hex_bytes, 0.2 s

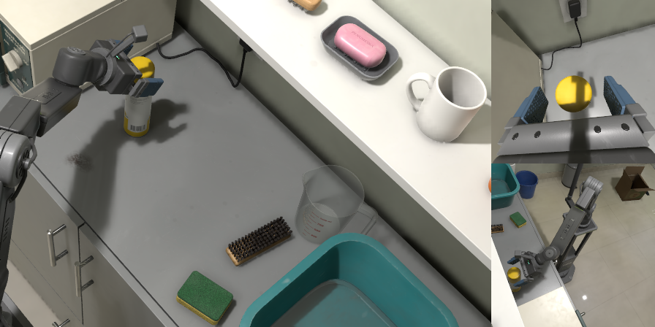R -16 1194 945, 63 59 51, 63 0 -78, 94. Camera 1404, 14 84 53, 99 -16 0

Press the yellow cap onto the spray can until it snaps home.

8167FE663800800800000
